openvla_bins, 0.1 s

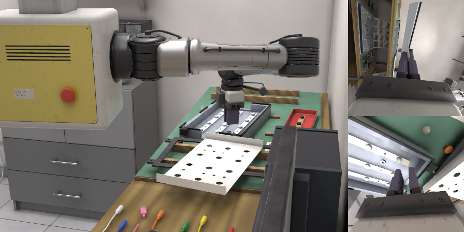R 186 11 1562, 2 95 32, 19 31 -93, 16. L -503 -86 1864, 99 -8 12, -4 -95 -31, 2. Base. Camera 586, -2 -95 -31

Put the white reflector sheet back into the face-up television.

128 129 119 129 142 132 43 128 128 128 128 128 128 0 128 128 128
